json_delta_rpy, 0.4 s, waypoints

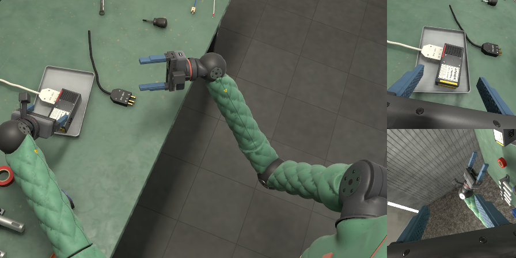R 737 -453 253, 88 47 9, -10 36 -93, 81. L 987 -305 139, -1 -74 -67, -100 3 -1, 95. Camera 512 276 1389, 3 -47 -88, -96 -25 9

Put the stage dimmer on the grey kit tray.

{"done": true}
